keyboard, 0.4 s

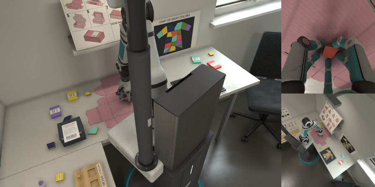R -125 869 899, 0 100 0, -16 0 99, 44, tips 0 -30 147, 29 -9 146, 18 25 146, -17 24 146, -28 -9 146. Base. Camera 1688, -4 68 73, 100 6 0

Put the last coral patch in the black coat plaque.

> d1 f3 s1 x8 thumb 0 5 0 index -4 1 0 middle -2 -2 0 ring 2 -3 0 little 4 1 0
